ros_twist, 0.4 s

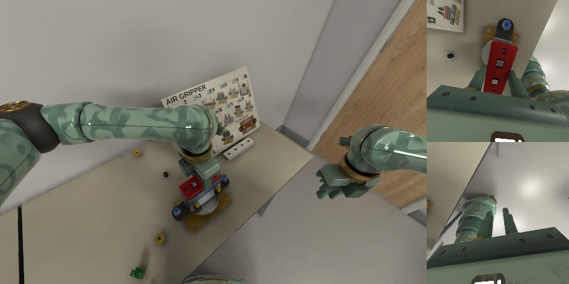R 338 -321 142, 0 0 -100, 1 -100 0, 23. L 373 36 167, 1 -1 -100, -78 -63 0, 47. Base. Head 0 48. Camera 131 0 593, 67 0 -74, 0 -100 0

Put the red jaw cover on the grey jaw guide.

right_twist: {linear: {x: 0.000, y: 0.000, z: 0.000}, angular: {x: 0.00, y: 0.00, z: 0.00}}
right_gripper: {position: 0.023}
left_twist: {linear: {x: 0.002, y: 0.000, z: -0.022}, angular: {x: 0.00, y: 0.00, z: 0.00}}
left_gripper: {position: 0.037}
cmd_vel: {linear: {x: 0.000, y: 0.000}, angular: {z: 0.000}}
head: {pan: 0.00, tilt: 0.00}
